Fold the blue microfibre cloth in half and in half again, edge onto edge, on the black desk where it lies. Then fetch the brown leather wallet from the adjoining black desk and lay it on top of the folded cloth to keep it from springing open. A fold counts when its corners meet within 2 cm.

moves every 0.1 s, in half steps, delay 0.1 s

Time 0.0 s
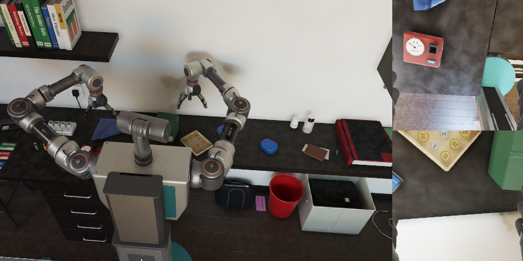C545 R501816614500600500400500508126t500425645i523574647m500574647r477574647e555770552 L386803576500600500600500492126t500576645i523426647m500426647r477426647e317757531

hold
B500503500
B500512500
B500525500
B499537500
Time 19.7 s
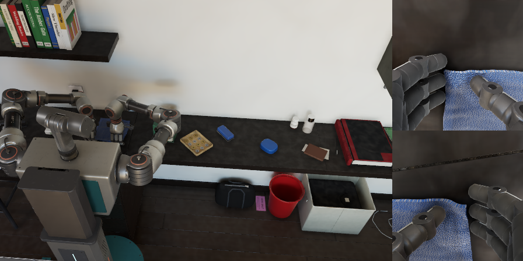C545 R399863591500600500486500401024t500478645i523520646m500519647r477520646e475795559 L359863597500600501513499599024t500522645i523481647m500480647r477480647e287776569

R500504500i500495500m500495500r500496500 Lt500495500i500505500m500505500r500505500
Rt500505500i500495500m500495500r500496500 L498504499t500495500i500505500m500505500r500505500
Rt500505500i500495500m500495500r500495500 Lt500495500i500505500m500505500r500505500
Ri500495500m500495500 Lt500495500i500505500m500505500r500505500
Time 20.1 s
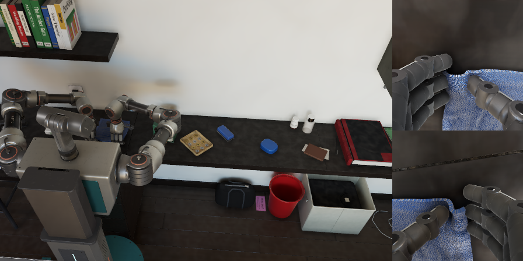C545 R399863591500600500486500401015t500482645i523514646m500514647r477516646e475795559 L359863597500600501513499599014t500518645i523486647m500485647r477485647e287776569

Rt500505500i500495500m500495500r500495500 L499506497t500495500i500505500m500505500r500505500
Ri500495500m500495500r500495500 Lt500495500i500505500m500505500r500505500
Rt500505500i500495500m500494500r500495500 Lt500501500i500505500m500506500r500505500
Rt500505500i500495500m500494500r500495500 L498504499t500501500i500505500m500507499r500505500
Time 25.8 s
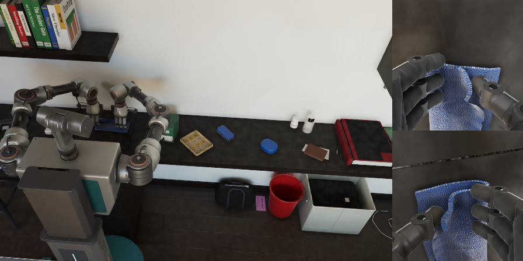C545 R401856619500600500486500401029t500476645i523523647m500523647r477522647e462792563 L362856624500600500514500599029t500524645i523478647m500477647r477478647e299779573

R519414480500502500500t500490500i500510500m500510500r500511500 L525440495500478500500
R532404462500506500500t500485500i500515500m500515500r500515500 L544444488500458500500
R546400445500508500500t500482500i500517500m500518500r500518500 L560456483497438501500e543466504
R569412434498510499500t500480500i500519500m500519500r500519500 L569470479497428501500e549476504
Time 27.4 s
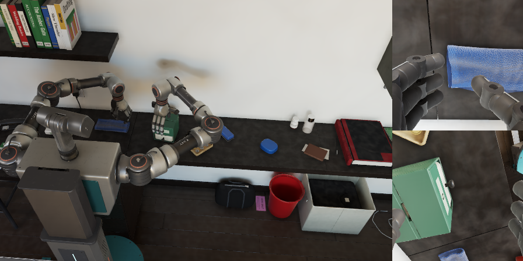C545 R463823585500600500462500407116t500432645i523566647m500566647r477566646e522777528 L402841612500600500401500514029t500524645i523477647m500477647r477477647e330767573

hold
R500500500
L500506504
L502514510499500502500
L505528521499498506500
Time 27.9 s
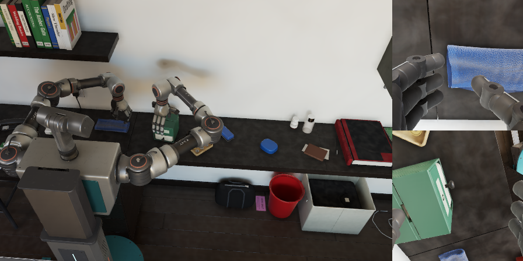C545 R463823585500600500462500407116t500432645i523566647m500566647r477566646e522777528 L402842613500600500401500514029t500524645i523477647m500477647r477477647e331768573

L507546535502498510500
L509560540504500511500
L508566538504500511500
L506562528503500508500
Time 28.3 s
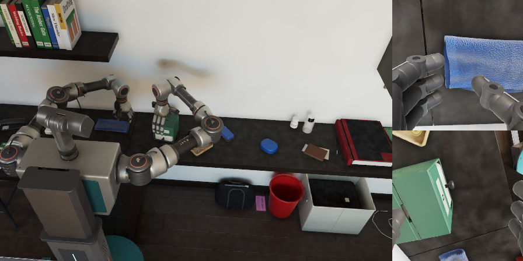C545 R463823585500600500462500407116t500432645i523566647m500566647r477566646e522777528 L403850619494600500401494513029t500524645i523477647m500477647r477477647e340775572

L504550515
L501536507502500501500
L498524504
L500514500
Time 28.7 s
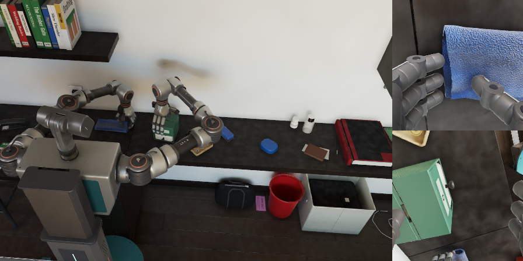C545 R463823585500600500462500407116t500432645i523566647m500566647r477566646e522777528 L403862623490600501401490513029t500524645i523477647m500477647r477477647e348785569

hold
Lt500501500i500499500
hold
Lr500499500
hold
L500504500i500498500
Lt500495500i500504500m500505500r500505500
hold
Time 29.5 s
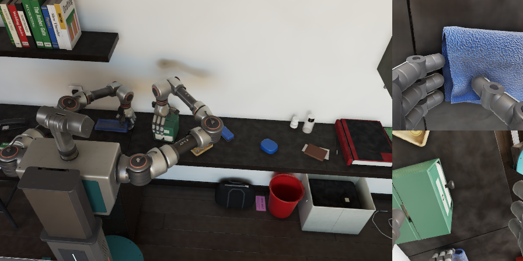C545 R463823585500600500462500407116t500432645i523566647m500566647r477566646e522777528 L404863623490600501401490513029t500525645i523478646m500477646r477478646e349786569

hold
Lt500495500i500504500m500505500r500505500
L500504500t500495500i500504500m500505500r500505500
L500506500t500494500i500504500m500505500r500505500
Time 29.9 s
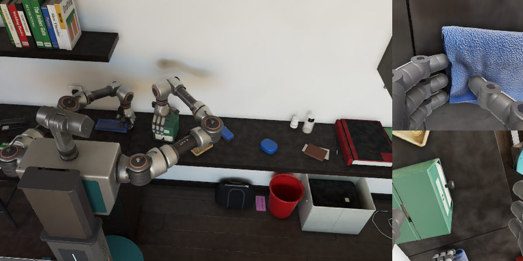C545 R463823585500600500462500407116t500432645i523566647m500566647r477566646e522777528 L403863623490599501401490513019t500521645i523483646m500483647r477484647e349786569

Lt500494500i500504500m500505500r500505500
L502504501t500499499i500504500m500505500r500505500
Li500504500m500505500r500505500
Li500504500m500505500r500505500
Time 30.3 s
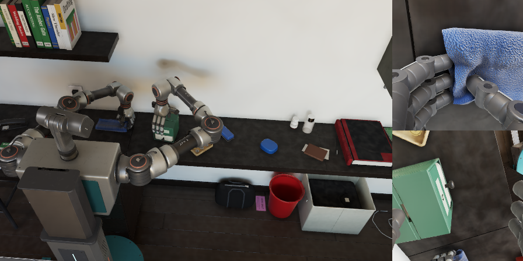C545 R463823585500600500462500407116t500432645i523566647m500566647r477566646e522777528 L403863623490599501401490513013t500519645i523487646m500488647r477489647e349786569

Li500504500m500506500r500505500
L500506500i500505500m500506500r500506500
Lt500500501m500507499r500506499
Li500505500m500507499r500506499
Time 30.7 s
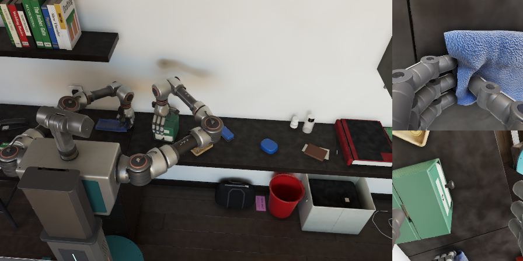C545 R463823584500600500462500407116t500432645i523566647m500566647r477566646e522777528 L404863623490599501401490513011t500520645i523491647m500492648r477494647e349786569

Li500505500m500507499r500505500
Li500505500m500507499
L497506501t500499500i500505500
Lt500496499i500501500m500505498r500502499
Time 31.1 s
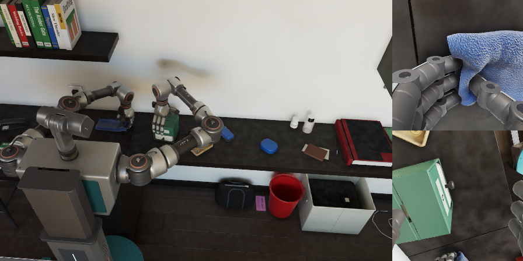C545 R463823584500600500462500407116t500432645i523566647m500566647r477566646e522777528 L404863623490599501401490513009t500521646i523496647m500494648r477498647e349786569

L497506501t500492497i500502498m500507497r500504498
Lt500488496i500504497m500508496r500506497
Lt500487495
Lt500489496
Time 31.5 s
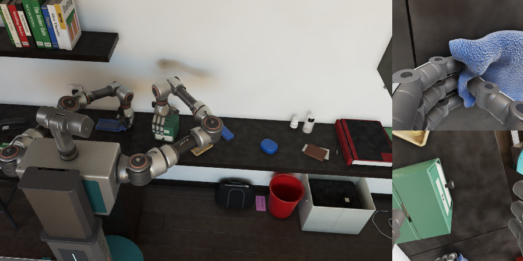C545 R463823585500600500462500407116t500432645i523566647m500566647r477566646e522777528 L403863623490599501401490513003t500518644i523499645m500496647r477503645e349786569

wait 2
L497496501
L493488501
L486474502
L476460504
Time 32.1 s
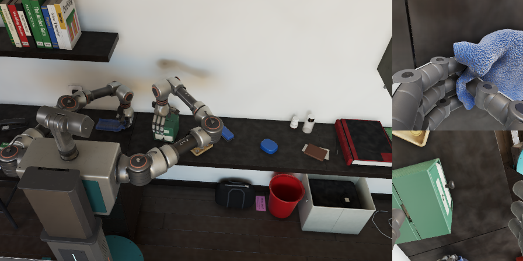C545 R463823585500600500462500407116t500432645i523566647m500566647r477566646e522777528 L403862623490599501401490513003t500517644i523500644m500496647r477504645e347785570

L464454504498500495500
L453456505497500487500
L443470507498500486500
L437488509497500487500
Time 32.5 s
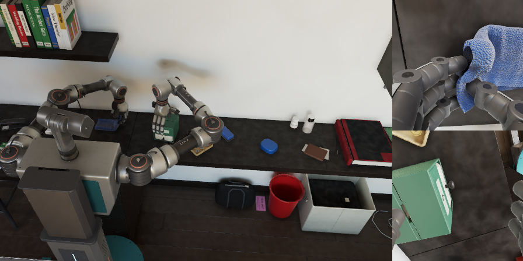C545 R463823585500600500462500407116t500432645i523566647m500566647r477566646e522777528 L395853624494600501401494513003t500516644i523500644m500496647r477504645e335777573

L440500508i500501500
L450506506
L464506504
L479504503
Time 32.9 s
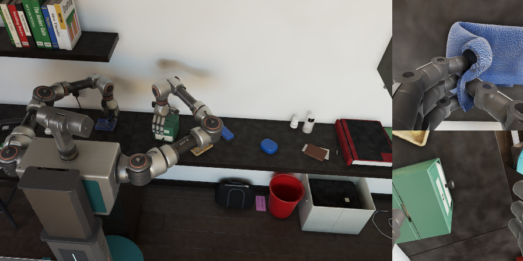C545 R463823585500600500462500407116t500432645i523566647m500566647r477566646e522777528 L382852626500600500401500513003t500516644i523501644m500495648r477504645e319775575

L490502502
hold
hold
hold
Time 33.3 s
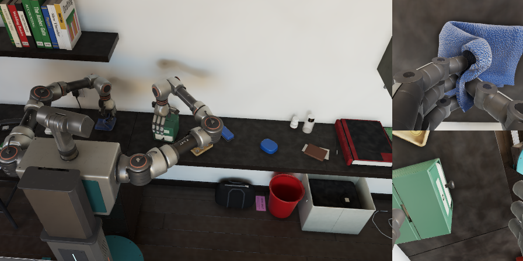C545 R463823585500600500462500407116t500432645i523566647m500566647r477566646e522777528 L380852626500600500401500513003t500516644i523501644m500495648r477504645e318775575

L494502499
L487506500
L477512502
L470520503
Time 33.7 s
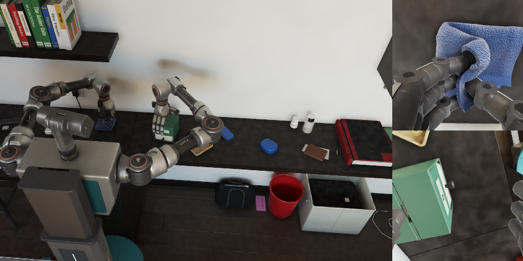C545 R463823585500600500462500407116t500432645i523566647m500566647r477566646e522777528 L377854626500600500401500513003t500516644i523501644m500495648r477504645e315776575

L471524504
L481524502
L488518501
L495512502
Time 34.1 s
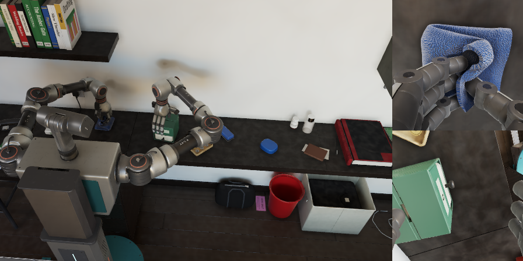C545 R463823585500600500462500407116t500432645i523566647m500566647r477566646e522777528 L373858627500600500401500513003t500516644i523501644m500495648r477504645e313777574

L496504500t500495498i500495501m500502498r500495501
L493500501t500502500i500485502m500491499r500483502
L493498501t500507501i500479502m500485499r500478502
L493498501t500508501i500480501m500484499r500481501
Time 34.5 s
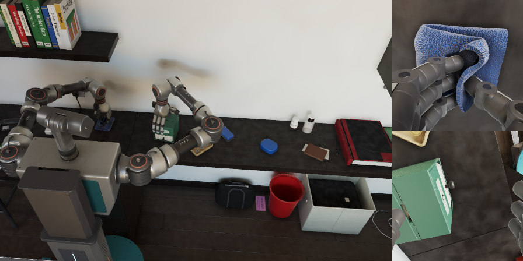C545 R463823585500600500462500407116t500432645i523566647m500566647r477566646e522777528 L371859627500600500401500513007t500516644i523494645m500491647r477496646e311778574

L493496501t500508502i500488501r500484501
L493496501t500504500m500494500r500492500
L493496501t500502500
L493496501
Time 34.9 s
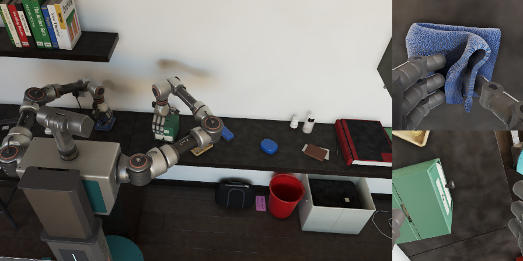C545 R463823585500600500462500407116t500432645i523566647m500566647r477566646e522777528 L370858627500600500401500513028t500524645i523479647m500478646r477479647e310778574

L495498502
hold
hold
hold
R507500499 L498492499t500506500i500494500m500494500r500494500
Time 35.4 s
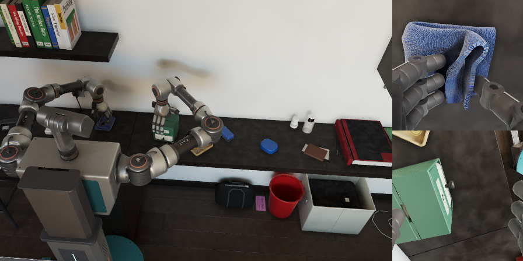C545 R463823585500600500462500407116t500432645i523566647m500566647r477566646e522777528 L369858627500600500401500513028t500524645i523478647m500478646r477478646e309777574

R514500498500502500500 L496482500
R526500497500504500500 L493464501t500505500
R539500497500504500500 L488448496t500502500m500498500r500498500
R554500496500506500500 L487430482500504500500t500506500i500494500m500494500r500494500
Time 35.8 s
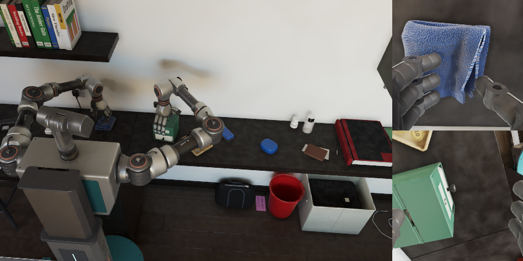C545 R466823584500600500461500408116t500432645i523566647m500566647r477566646e524777526 L368853628500600500401500513038t500529645i523473647m500473646r477473646e308775574

R568500494500508500500 L488418465500506500500t500511500i500489500m500489500r500489500
R582500492500510500500 L491414437500510500500t500516500i500484500m500484500r500484500
R593500493500512500500 L492418413498514499500t500519500i500481500m500482500r500481500
R598500491500512500500 L487436395498518499500t500520500i500481500m500481500r500481500e440444472
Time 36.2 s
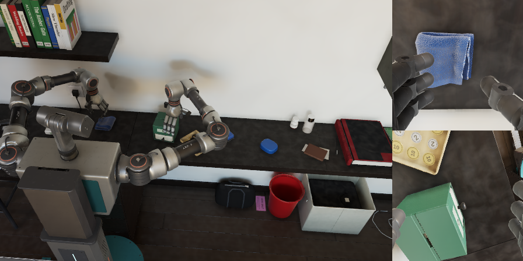C545 R481823583500600500456500410116t500432645i523566647m500566647r477566646e530778517 L365837620500600501402500518055t500537645i523464647m500464647r477464647e299763571

R597500493501512498500 L481456386497520501500t500520500i500481500m500481500r500481500
R586500494501510498500 L477470381497520501500t500521500i500482500m500481500r500483500
R572500494500508500500 L474478382497520501500t500521500i500483500m500481500r500485501
R558500496500508500500 L476484396497518501500t500518499i500485499m500488500r500486500
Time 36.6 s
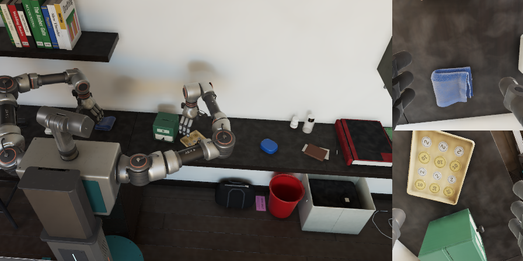C545 R502823582500600500448500415116t500432645i523566647m500566647r477566646e535778506 L362826595500600501405500532100t500559646i523441647m500441647r477441647e285753565

R544500497499506497500 L480486414497514501500t500510499m500491499r500490499
R530500499499504497500 L487492440497510501500t500505499r500494499
R518500500 L491496464496506500500
R509500500 L496498485t500501500m500499500
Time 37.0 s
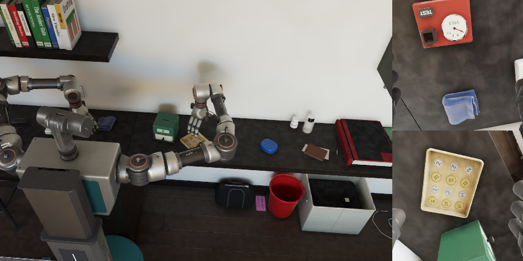C545 R512823581500600500444500417116t500432645i523566647m500566647r477566646e536778503 L357822576500600501409500542126t500575645i523426646m500427646r477427647e277750560

L500500496498502499500
hold
hold
hold
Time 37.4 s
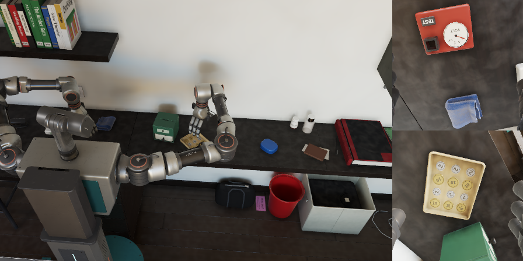C545 R513823581500600500444500417116t500432645i523566647m500566647r477566646e536778502 L357822574501600500410501543126t500576645i523426646m500426646r477426646e276750559

B500497500
B500491500
B500484500
B500477500
B500471500
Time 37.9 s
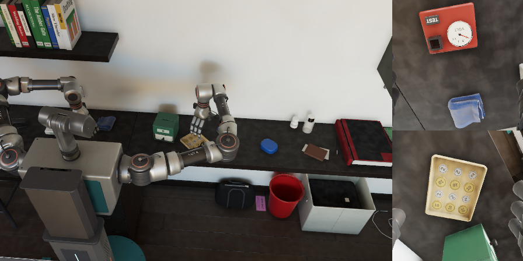C545 R518823580501600500444500417116t500432645i523566647m500566647r477566646e543778502 L361822574501600500410501543126t500576645i523426646m500426646r477426646e282750559

B500465500
B500460500
B501455499
B501450499
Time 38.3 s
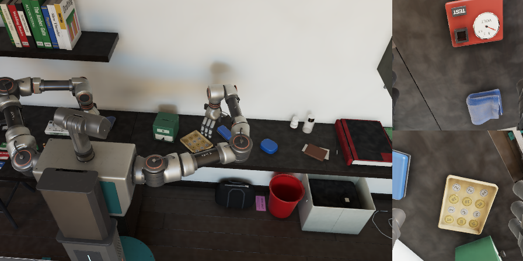C545 R531823579500600500444500417116t500432645i523566647m500566647r477566646e555778501 L375822573501600500410501543126t500576645i523426646m500426646r477426646e294750558

B500445500
B500441500
B500438499
B501435499
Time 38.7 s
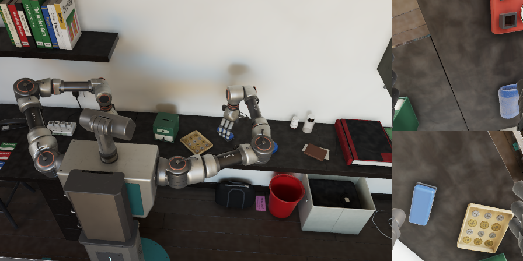C545 R556823577500600500444500417116t500432645i523566647m500566647r477566646e579778499 L399822571501600500410501544126t500576645i523426646m500426646r477426646e318750557

B501432500
B500430500
B501429499
B501429499
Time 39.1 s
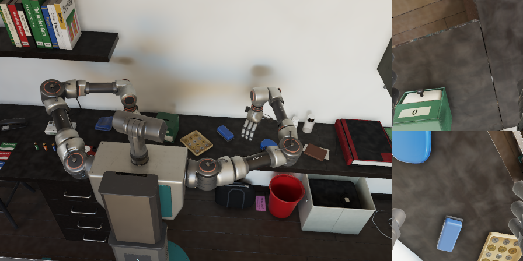C545 R586823575500600500444500417116t500432645i523566647m500566647r477566646e609778496 L429822569501600500410501544126t500576645i523426646m500426646r477426646e348750555

B500428500
B501429500
B501430499
B501432499
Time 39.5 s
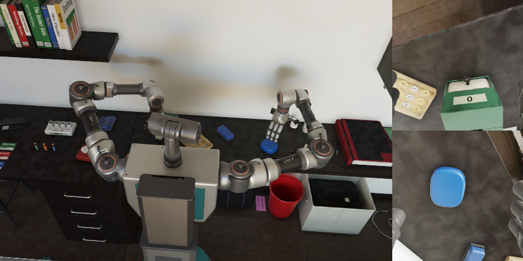C545 R618823573500600500444500417116t500432645i523566647m500566647r477566646e640778494 L461822567501600500410501544126t500576645i523426646m500426646r477426646e380750553

B501434500
B500436500
B501440500
B501444499
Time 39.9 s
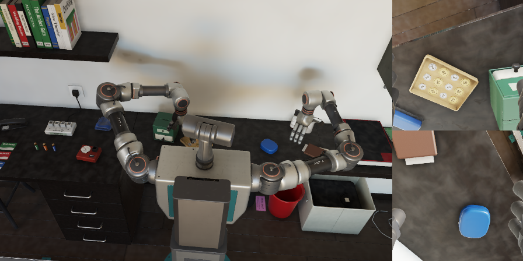C545 R647823570500600500444500417116t500432645i523566647m500566647r477566646e670778491 L491822565501600500410501544126t500576645i523426646m500426646r477426646e410750551

B500448499
B501453500
B501458500
B500464500
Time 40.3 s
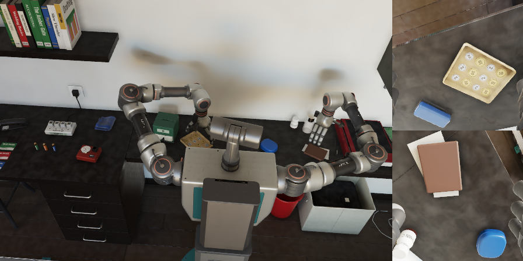C545 R671823568500600500443500418116t500432645i523566647m500566647r477566646e693778490 L515822563500600500410501544126t500576645i523426646m500426646r477426646e433750549

B500470500
B501476500
B501482500
B500488500
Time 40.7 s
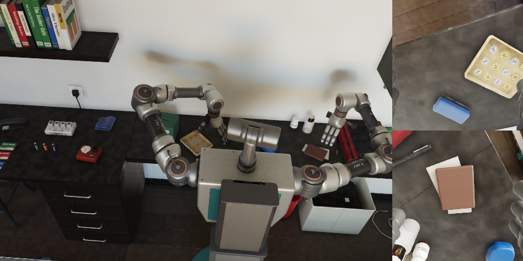C545 R685823567500600500443500418116t500432645i523566647m500566647r477566646e707778489 L529822562500600500410501544126t500576645i523426646m500426646r477426646e447750548

hold
hold
hold
hold
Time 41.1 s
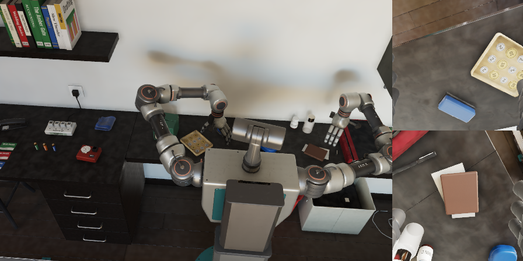C545 R688823567500600500443500418116t500432645i523566647m500566647r477566646e710778489 L532822562501600500410501544126t500576645i523426646m500426646r477426646e450750548

hold
hold
R500500500
hold
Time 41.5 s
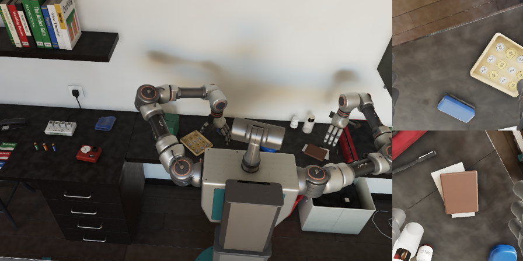C545 R688823567500600500443500418116t500432645i523566647m500566647r477566646e710778489 L531822562501600500410501544126t500576645i523426646m500426646r477426646e450750548

hold
hold
R495510502t500502500i500499500m500498500r500499500
R487522507t500504501r500498501
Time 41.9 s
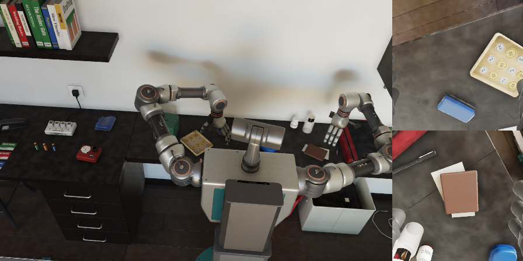C545 R688823567500600500443500418116t500432645i523566647m500566647r477566646e710778489 L531822562501600500410501544126t500576645i523426646m500426646r477426646e450750548

R476542513500498500500t500502500r500499500
R464560518499496502500r500499500
R458580521499496502500
R460594522499496502500
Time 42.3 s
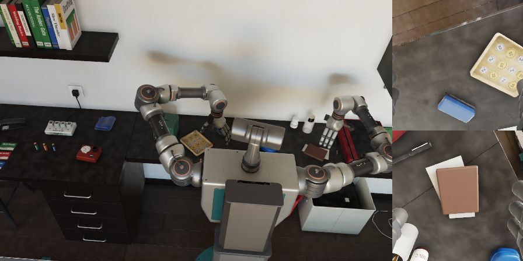C545 R683832570500600499445499417112t500434645i523565647m500564647r477565647e709781492 L531822562501600500410501544126t500576645i523426646m500426646r477426646e450750548

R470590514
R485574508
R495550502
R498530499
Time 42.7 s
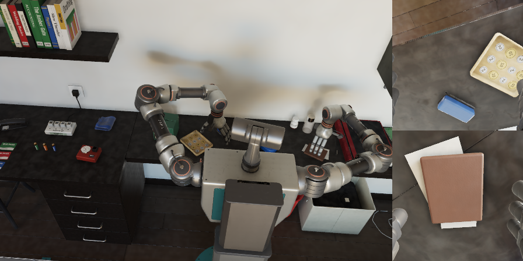C545 R676851573499600499446498416112t500434645i523565647m500564647r477564647e706787497 L531822562501600500410501544126t500576645i523426646m500426646r477426646e450750548

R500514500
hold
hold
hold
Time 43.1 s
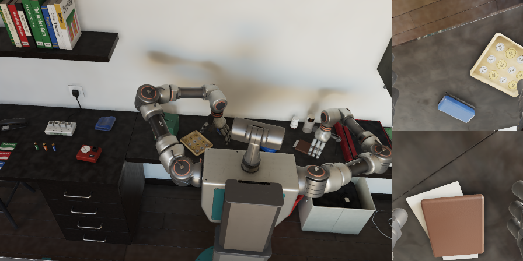C545 R676855573499600499446499416112t500434645i523565647m500564647r477564647e706789497 L531822562501600500410501544126t500576645i523426646m500426646r477426646e450750548

R489500508t500499500m500501500r500501500
R476500517
R459498529500498500500
R448498537500496500500
